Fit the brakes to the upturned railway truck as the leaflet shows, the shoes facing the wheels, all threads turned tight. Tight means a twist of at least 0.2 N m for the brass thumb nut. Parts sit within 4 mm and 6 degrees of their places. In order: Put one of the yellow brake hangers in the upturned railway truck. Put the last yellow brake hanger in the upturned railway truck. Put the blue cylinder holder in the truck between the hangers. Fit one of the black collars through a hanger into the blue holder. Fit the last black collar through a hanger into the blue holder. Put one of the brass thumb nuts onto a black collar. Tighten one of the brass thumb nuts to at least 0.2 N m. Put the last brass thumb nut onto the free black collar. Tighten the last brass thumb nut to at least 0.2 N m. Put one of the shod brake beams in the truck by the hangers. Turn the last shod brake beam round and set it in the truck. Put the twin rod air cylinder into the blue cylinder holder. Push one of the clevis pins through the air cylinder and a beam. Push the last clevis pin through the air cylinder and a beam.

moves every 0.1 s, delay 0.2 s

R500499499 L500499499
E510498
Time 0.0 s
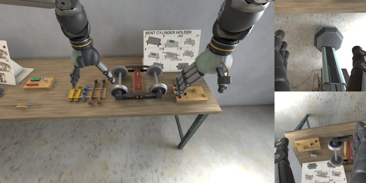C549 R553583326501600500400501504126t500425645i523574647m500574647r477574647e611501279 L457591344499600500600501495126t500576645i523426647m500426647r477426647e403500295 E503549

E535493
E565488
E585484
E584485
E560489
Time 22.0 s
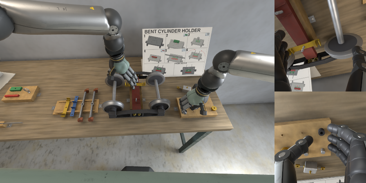C555 R567652331495600500400495494028t500476645i523522646m500522646r477522646e625554290 L477630360503600505410501543126t500576645i523427646m500427646r477426647e420532319 E501554

L443499484499526501500e459494478
L441499485499526501500e461495476
L441500485499526502500e463496475
L442499484500526502500e465498473
L442499484500527501500e464505471
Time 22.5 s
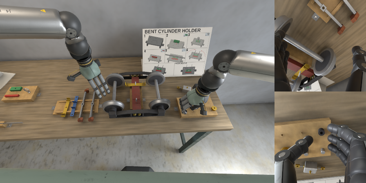C555 R567652332495600500400495495028t500476645i523522646m500522646r477522646e626554290 L443630351503600501445500584126t500576645i523427646m500427646r477426647e391528303 E501554

L442500484500527501500e466510470
L442502485500526502500
L444506485500525502500
L449517486500523502500e478517476
L457531488500520502500e483524483
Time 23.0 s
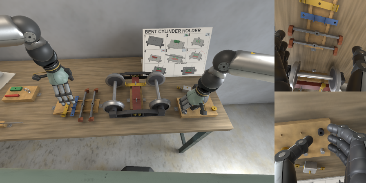C554 R567652332495600500400495495028t500476645i523522646m500522646r477522646e626554290 L414630344501600501487500599126t500576645i523427646m500427646r477426647e375530289 E501554

L469541491500514501500e489527491
L484543495500508501500e496529501
L494536497e499524504
L499524498
L500512499501500500500
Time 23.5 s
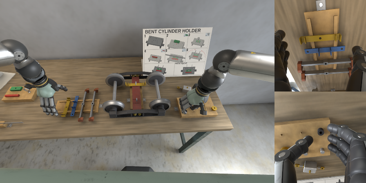C554 R568652332495600500400495495028t500476645i523522646m500522646r477522646e626554291 L398649340500600500514500599126t500576645i523427646m500427646r477426647e367543281 E501554

L501504499
hold
hold
L500500499
L501506500
L501513500500501500500t500498500i500502500m500502500r500501500
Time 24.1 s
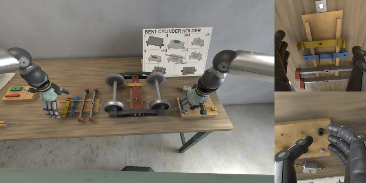C554 R567652332495600500400495495028t500476645i523522646m500522646r477522646e626554291 L397654340500600500514500599126t500576645i523427646m500427646r477426647e367547282 E501554

L500515500t500494500i500506500m500506500r500505500
L500513499t500491500i500509500m500509500r500508500
L501507499t500490500i500510500m500510500r500510500
Lt500490500i500510500m500510500r500510500
L500500499t500492500i500505500m500505500r500509500
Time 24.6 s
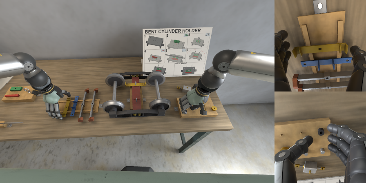C555 R567652332495600500400495495028t500476645i523522646m500522646r477522646e626554290 L397661340500600500515500599119t500570645i523433647m500433647r477432647e368549284 E501554

Lt500505500i500505500m500505500r500498500
Lt500498502r500504501
Lt500482503i500509501m500509501r500511502
Lt500465501i500517501m500517501r500521502
L501499499t500464500i500517501m500517501r500523502
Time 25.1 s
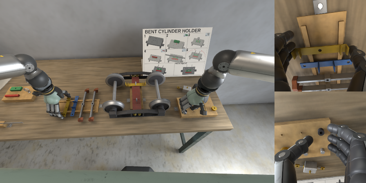C554 R567652332495600500400495495028t500476645i523522646m500522646r477522646e626554291 L397662340500600500515500599106t500567645i523443647m500443647r477436647e368550284 E501554

L501497499t500467498i500515499m500515499r500531501
L501490499t500475498r500531502
L501481499t500483498i500501499m500501499r500529502
L503467499500501500500t500492499i500494500m500494500r500527503
L507456499500502500500t500496499i500491500m500491500r500524503
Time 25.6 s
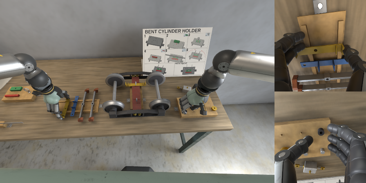C555 R567652332495600500400495495028t500476645i523522646m500522646r477522646e626554290 L397660340500600500515500599072t500553647i523464647m500464647r477429644e368549283 E501554

L515449499500506500500t500497500i500492500m500492500r500521503e501479498
L526449500499511500500t500497500i500493500m500494500r500518503
L538456501499516500500t500497501m500495500
L549465501500520500500i500496500m500496500r500515503
L555478501500523500500t500496501r500513502
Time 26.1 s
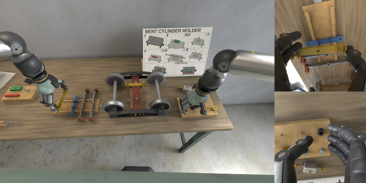C554 R568651332495600500400495495028t500476645i523522646m500522646r477522646e626554291 L403637340500600501524499597088t500560644i523455647m500455647r477434644e367540281 E501554

L558488501499526500500i500498500m500498500e530484534
L560495501499526500500t500495501r500511502e537479536
L561497501500526500500i500499500e541480535
L560499500500526500500t500495501i500499500m500499500r500510502e541488532
L560499501501526499500e543493530
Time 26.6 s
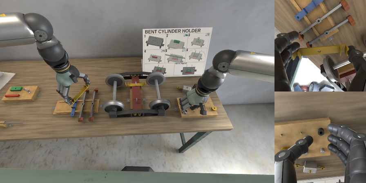C554 R567652332495600500400495495028t500476645i523522646m500522646r477522646e626554290 L432627341500600500563500577094t500563644i523451647m500451647r477437645e381531295 E501554

L560499501500526499500t500495501
L560498501500526499500
L559499501500526500500
L560499501501526500500m500499500
L560499500501526499500t500495501i500499500
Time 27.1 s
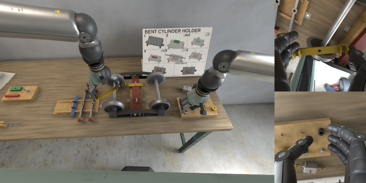C555 R567652332495600500400495495028t500476645i523522646m500522646r477522646e626554290 L465627342500600500592500538096t500564644i523450647m500450647r477437645e404526311 E501554

L558501500500525499500e554498512
L544511500500519500500e544508510
L530520500501514500500e531519509
L514523500501507499500r500509501e516518506
L503517500e506511503
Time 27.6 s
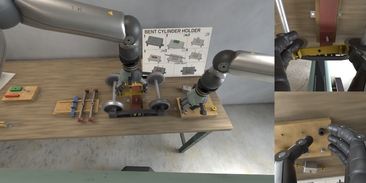C555 R567652332495600500400495495028t500476645i523522646m500522646r477522646e625554290 L495629343499600500600501494096t500564644i523450647m500450647r477437645e431526319 E501554

L498509499500500499500e502507502
Le501504501
hold
hold
hold
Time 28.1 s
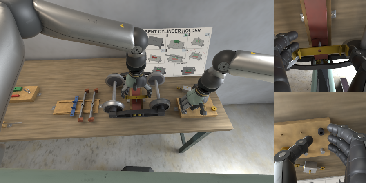C555 R567652332495600500400495494028t500476645i523522646m500522646r477522646e626554290 L499637343500600500599500487096t500564644i523450647m500450647r477437645e436532321 E501554

hold
L497499499
hold
hold
hold
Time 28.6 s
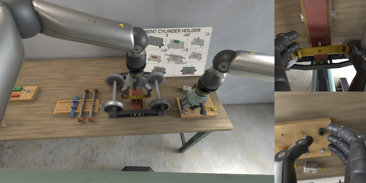C555 R567652332495600500400495495028t500476645i523522646m500522646r477522646e625554290 L499637343500600500599500487096t500564644i523450647m500450647r477437645e435532321 E501554

L499501498501500500500
L499503498502500500500
L499504498503501500500
L500504498
L500505498
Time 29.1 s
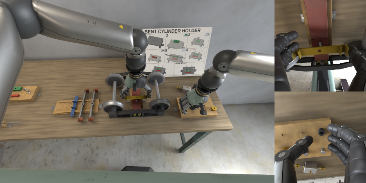C555 R567652332495600500400495495028t500476645i523522646m500522646r477522646e625554290 L499638343500600502599500487096t500564644i523450647m500450647r477437645e435532321 E501554

L499505499
L498505499
L498505499
L499505499
L499505499
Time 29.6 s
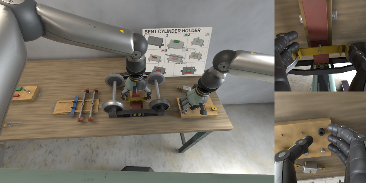C555 R567652332495600500400495495028t500476645i523522646m500522646r477522646e625554290 L499641343500600503599500486096t500564644i523450647m500450647r477437645e436534322 E501554

L499505499
L499505499
L499504498
L499504498
L499504499
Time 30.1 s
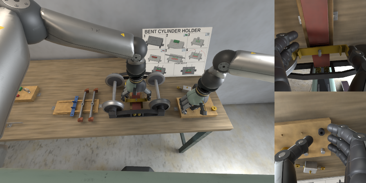C555 R567652332495600500400495495028t500476645i523522646m500522646r477522646e625554290 L499644343500600503599500486096t500564644i523450647m500450647r477437645e436536322 E501554

L499504499
L499502499
hold
hold
Lt500498501r500505501
Lt500499500r500500501
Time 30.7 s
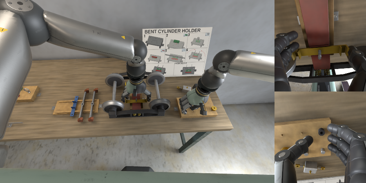C555 R567652332495600500400495495028t500476645i523522646m500522646r477522646e625554290 L499646343500600503599500486097t500565644i523450647m500450647r477436645e437537322 E501554

Lt500501500r500499500
Li500499500m500499500
Lt500501500i500498500m500498500r500499500
Lt500501500i500497500m500497500
Lt500505500i500494500m500494500r500496500
Lt500506500i500488500m500488500r500495501
Lt500506501i500486500m500486500r500494501
Li500488500m500488500r500495501
Lt500502501i500492500m500491500
Lr500500501
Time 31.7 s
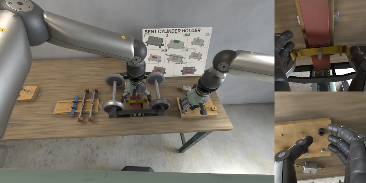C555 R567652332495600500400495494028t500476645i523522646m500522646r477522646e625554290 L499646343500600503599500486116t500571644i523437647m500438647r477429646e437538322 E501554

Li500498500r500502501
Lr500503501
L499494499r500502500
L499485499t500499500
L497472499500498500500t500496500i500503500m500503500r500502500
L494460499500496500500t500493500i500506500m500506500r500505500
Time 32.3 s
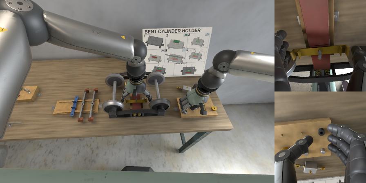C555 R567652332495600500400495495028t500476645i523522646m500522646r477522646e625554290 L499645343500600503599500486126t500573645i523429647m500428647r477429647e436537322 E501554

L482457499500490501500t500491500i500509500m500509500r500508500
L463464499499480501500t500490500i500510500m500510500r500510500
L448477498499472500500t500491499i500510499m500510499r500510499
L440490499499467500500i500510499m500510499r500511499e451497487
L438497500499465500500t500495500i500510500m500510500r500511500e453501485
